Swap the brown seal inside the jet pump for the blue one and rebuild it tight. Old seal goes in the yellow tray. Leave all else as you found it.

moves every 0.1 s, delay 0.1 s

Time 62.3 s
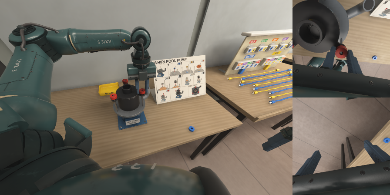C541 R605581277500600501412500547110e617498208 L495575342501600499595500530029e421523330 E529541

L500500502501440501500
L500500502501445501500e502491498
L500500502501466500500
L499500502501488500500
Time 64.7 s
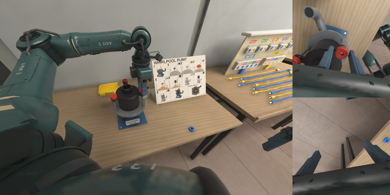C541 R605581277500600500412500547110e617498208 L495575343500600500514500401039e422527331 E529541

L500500500500559500500
L500501500499560501500
L500500500499558501500e501502501
L500500500500559500500
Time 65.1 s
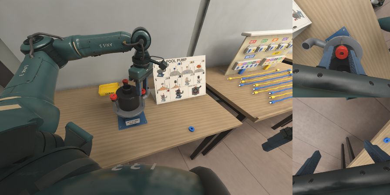C541 R605581277500600500412500547110e617498208 L495575342499600500432499427039e422529331 E529541

L500500500500559500500
L500500500500560500500e502503501
L500500500499559500500
L500500499499559500500
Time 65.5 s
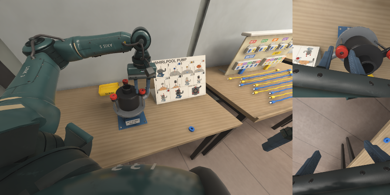C541 R605581277500600500412500547110e617498208 L495575343500600500400500508039e422530332 E529541

L500500500500555501477
L500500500500534500500e501499500
L500500500500512500500
hold
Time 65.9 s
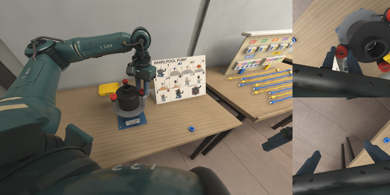C541 R605581277500600501412500547110e617498208 L495575343500600500418500557028e422531332 E529541

L500500500500496500500
L500500500500475500500
L500500500500453500500
L500500500501443500500
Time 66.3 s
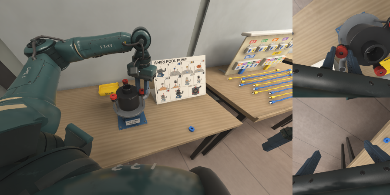C541 R605581277500600500412500547110e617498208 L495575343500600500406500535028e422531332 E529541

L500500500501440500500e498493498
L501500500501441500500
L501500500500442500500
L501500500501440499500
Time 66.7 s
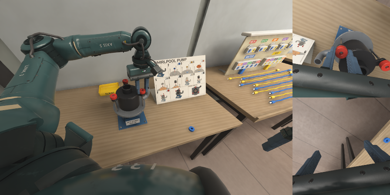C541 R605581277500600500412500547110e617498208 L495575343499600500414499449028e422529331 E529541

L501500500501441499500
L501500500501441499500e499494498
L501500500501441499500
L501500501501441499500
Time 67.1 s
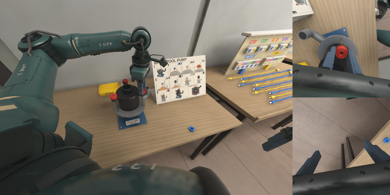C541 R605581277500600500412500547110e617498208 L495575342499600499486499401028e422527331 E529541

L502500501501441499500
L502500501501440500500e499492498
L501500501502441500500
L501500502502441500500
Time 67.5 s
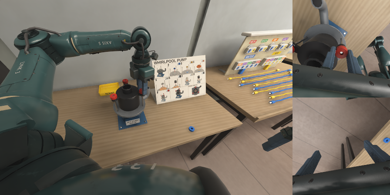C541 R605581277500600501412500547110e617498208 L495575342500600499569499428028e422525330 E529541

L501500502501441500500
L501500502501441500500
L501500502501441500500e501492498
L500500502501441500500
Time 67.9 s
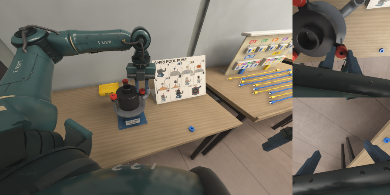C541 R605581277500600501412500547110e617498208 L495575342501600499598500519028e421523330 E529541

L500500502501441501500
L500500502501440501500
L500500502501445500500e501493498
L500500502501465500500
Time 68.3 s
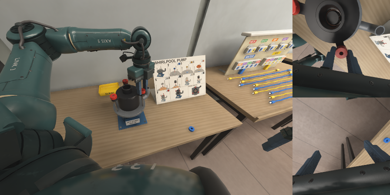C541 R605581277500600501412500547110e617498208 L495575342500600500548500587028e422520329 E529541

hold
hold
hold
L499500502501500500511
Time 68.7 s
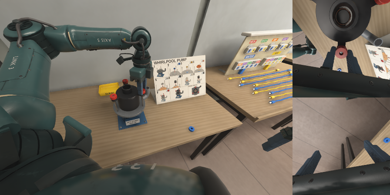C541 R605581277500600501412500547110e617498208 L495575342500600500539500592028e422520329 E529541

hold
hold
hold
L501500500500514500500
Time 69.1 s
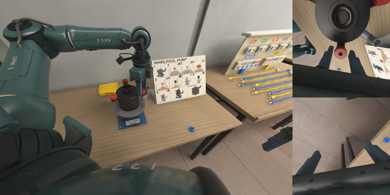C541 R605581277500600500412500547110e617498208 L495575343500600500538500592039e422520329 E529541

L500500500500537500500
L500500500500553501500
L500500500499558501500e502504502
L500500500499559500500
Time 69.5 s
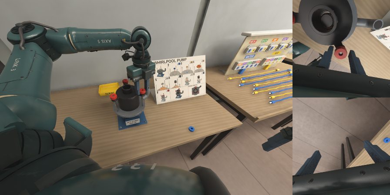C541 R605581277500600500412500547110e617498208 L495574343500600500589500546039e422522329 E529541

L500500500500559500500
L500500500500559500500e500504501
L500500499500560500500
L500500499500558500500
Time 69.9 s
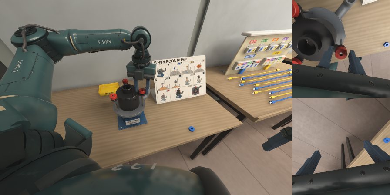C541 R605581277500600500412500547110e617498208 L495574343500600500595500469039e422523330 E529541

L500501500500559500500
L500501501500559501500e501502501
L500500500500559501500
L500499499499559500500
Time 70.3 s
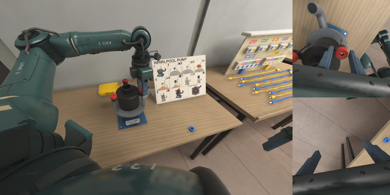C541 R605581277500600501412500547110e617498208 L495574342500600500525500403039e422526330 E529541

L500500500499559500500
L500500501500559500500e501502501
L500500500500560500500
L500500500500560500500
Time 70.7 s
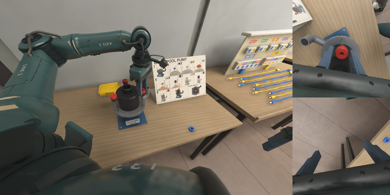C541 R605581277500600501412500547110e617498208 L495574343500600500449500414039e422528331 E529541

L500501500500559501500
L500500500500559501500e501502501
L500500500499558500500
L500500500499559500500
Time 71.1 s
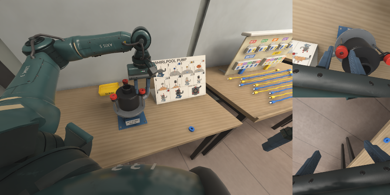C541 R605581277500600501412500547110e617498208 L495575343500600500400500497039e422530332 E529541

L500500500500559500500
L500500500500546500477e501500500
L500500500500522500500
L500500500500506500500
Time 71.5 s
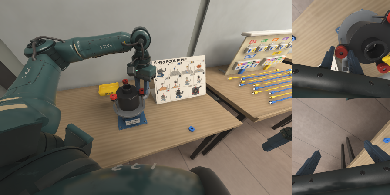C541 R605581277500600500412500547110e617498208 L495575343500600500417500556030e422531332 E529541

hold
L500499500500486500500
L500499500500462500500
L500499500500446500500
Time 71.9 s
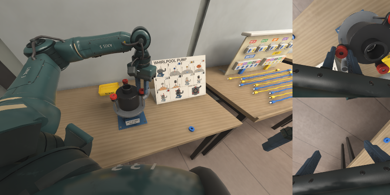C541 R605581277500600500412500547110e617498208 L495575342500600500406500534028e422531332 E529541

L500499500500442500500e500495499
L500499500500441500500
L501498500501441500500
L501498500501441500500e500494499
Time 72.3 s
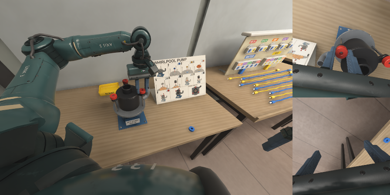C541 R605581277500600500412500547110e617498208 L495575342500600500414500448028e422529331 E529541

L501498500501441500500
L501498500501441500500
L501498500501441499500e500494498
L502498500501441499500
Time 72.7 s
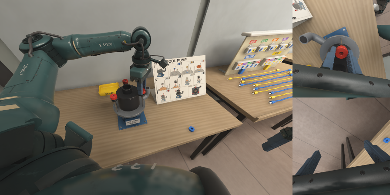C541 R605581277500600500412500547110e617498208 L495575342500600500487500401028e422527331 E529541

L502497501501441499500
L502497501501442499500
L502497501501440499500e500492498
L501497502501441500500
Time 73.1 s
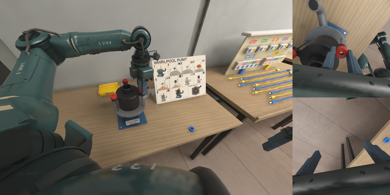C541 R605581277500600501412500547110e617498208 L495574342500600499569499428028e422525330 E529541

L501497502502441500500
L501496502502440500500
L501496502502441500500e501492498
L501496502501441500500e501490497
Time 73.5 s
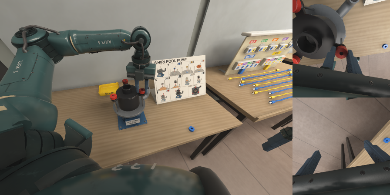C541 R605581277500600500412500547110e617498208 L495575342500600499600500497028e421524330 E529541

L500496502501441500500e501491497
L500496502501441501500
L500496502501441501500
L500499501501454500500
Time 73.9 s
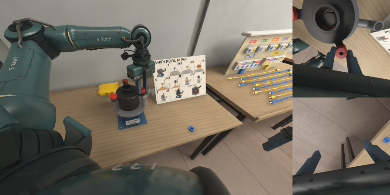C541 R605581277500600501412500547110e617498208 L495573342500600500556501583028e422520329 E529541

L500500501501478500500
hold
hold
L499490501500502500500
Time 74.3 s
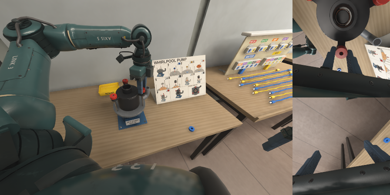C541 R605581277500600501412500547110e617498208 L495573342500600500539500592028e422519329 E529541

L497481502500506500500
L488476507500517500500
L476477512500529500500
L460485521500534500500e472508488
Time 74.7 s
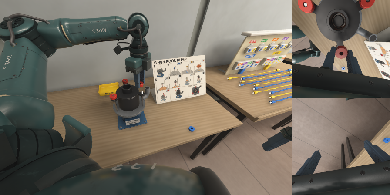C541 R605581277500600500412500547110e617498208 L490564345500600500560500580028e418519326 E529541

L448495527500535501500e466515485
L443506529500535501500e467520484
L443514529500535501500e469522483
L444520529500535500500
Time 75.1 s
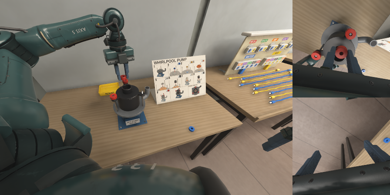C541 R605581277500600500412500547110e617498208 L466565357500600500592500539028e404527319 E529541

L445525529500536500500
L448530527500536501500
L450535526500535501500
L453540525500535501500
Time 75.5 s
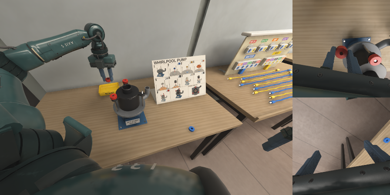C541 R605581277500600501412500547110e617498208 L443578369500600499599499487028e395536313 E529541

L456545523501536500500
L462550520501535500500
L467554517500535500500
L473558514500536500500
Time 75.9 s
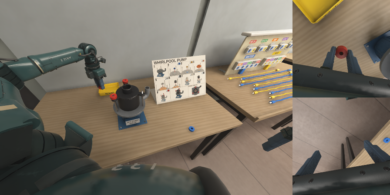C541 R605581277500600501412500547110e617498208 L425600378500600499579499438028e393541311 E529541

L481560511501536500500e507505507
L489555507501536500500e509504510
L495547504500534500500e509504510
L498533501500522500500
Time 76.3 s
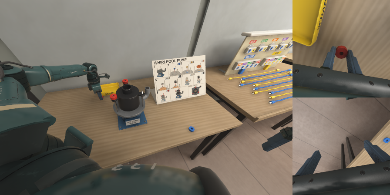C541 R605581277500600500412500547110e617498208 L419624381500600499537499407028e396543314 E529541

L500521500501510500500
L501510500500504500500
hold
L501503500500500500500
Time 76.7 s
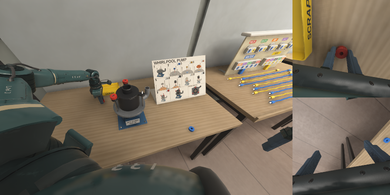C541 R605581277500600501412500547110e617498208 L419628381500600500528500404028e397544316 E529541

hold
hold
L501502500
L501501500500500500516
hold
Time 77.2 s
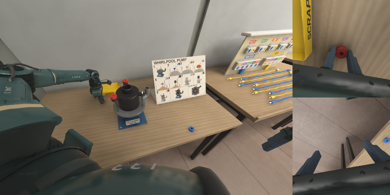C541 R605581277500600501412500547110e617498208 L419628381500600500528500404028e397544316 E529541

hold
hold
L501497500
L501485500500504500500
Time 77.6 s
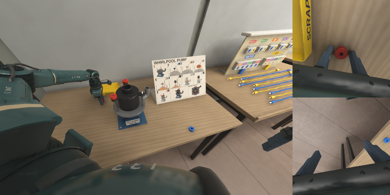C541 R605581277500600500412500547110e617498208 L419628381500600500528500404044e397544315 E529541

L502471499500511500500
L507458492500525500500
L514450484499538500503
L520449477499544500500
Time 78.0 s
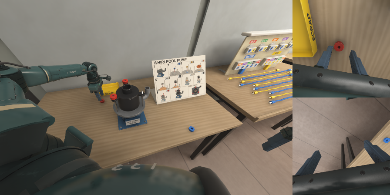C541 R605581277500600500412500547110e617498208 L421614378500600500501500400044e394543312 E529541

L525452473499545500500
L529455469499545500500
L531457466499546500500
L532461464499546500500
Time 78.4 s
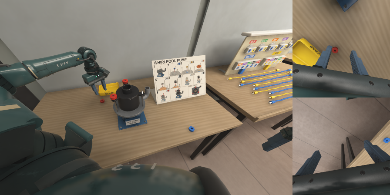C541 R605581277500600500412500547110e617498208 L434591364500600501431501428047e389542305 E529541

L533463464499545500500
L535464462498545500500
L536465461498546500500
L537468460499546500500e510486511
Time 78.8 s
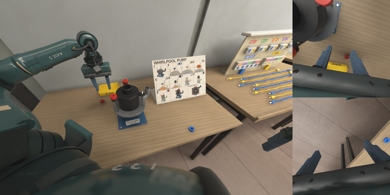C541 R605581277500600500412500547110e617498208 L449575348500600501401500489047e390540307 E529541

L536472461499545500500e512483513
L532482466499546500500e512484512
L525492474498543500500
L514498485498526500500
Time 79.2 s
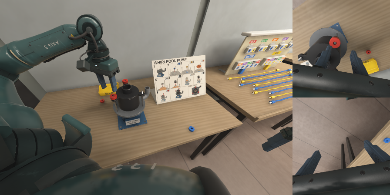C541 R605581277500600500412500547110e617498208 L462567334500600501415499553047e395533312 E529541

L505500494499509500500
hold
hold
L500510500
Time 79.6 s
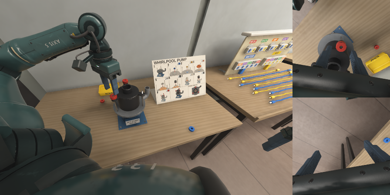C541 R605581277500600501412500547110e617498208 L464567333500600500420500560047e395533312 E529541

L500519500
L500520500
L501516499500500500469
L500510499
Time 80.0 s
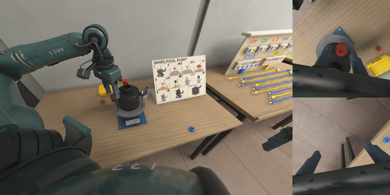C541 R605581277500600501412500547110e617498208 L464574332500600500420500560046e394535312 E529541

hold
L500500500
hold
hold
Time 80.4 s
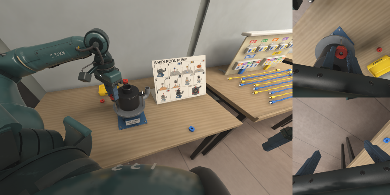C541 R605581277500600500412500547110e617498208 L464575333499600500420500559029e394536311 E529541

L501500500500496499500
L501500500500475499500
L501500500500452500500
L501500499500442500500
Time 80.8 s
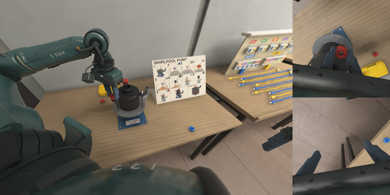C541 R605581277500600500412500547110e617498208 L464575333500600500404500528028e394536311 E529541

L501500499500440500500e499497499
L501500499500440500500
L501500499501440500500
L501500499501440500500
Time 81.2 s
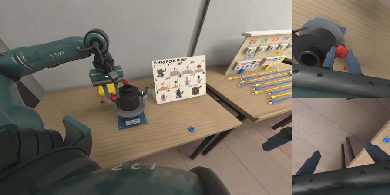C541 R605581277500600500412500547110e617498208 L464575333500600500418500442028e394536311 E529541

L501500499500440500500
L501500499500441500500
L501500499501440500500e499498499
L502499499501441500500
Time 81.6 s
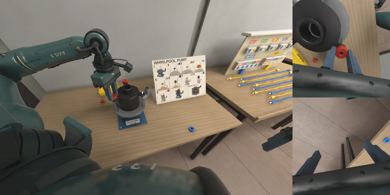C541 R605581277500600500412500547110e617498208 L464575333500600500494500400028e394535311 E529541

L502499500501440500500
L502499500501439499500
L501499500501440499500
L501499500501440500500e499498499
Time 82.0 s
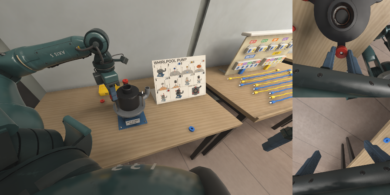C541 R605581277500600500412500547110e617498208 L464575332500600499574500433028e394536311 E529541

L501499500501441500500
L501499500501441500500
L501500500501440500500
L501500500501441501500e500497500
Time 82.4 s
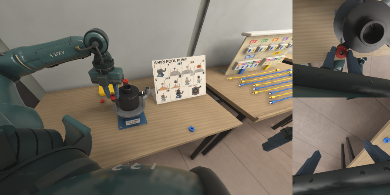C541 R605581277500600500412500547110e617498208 L464575332500600499600500505028e394535311 E529541

L501500500501440501500
L501499500501440500500
L500499500500444500500
L500500500500466500500
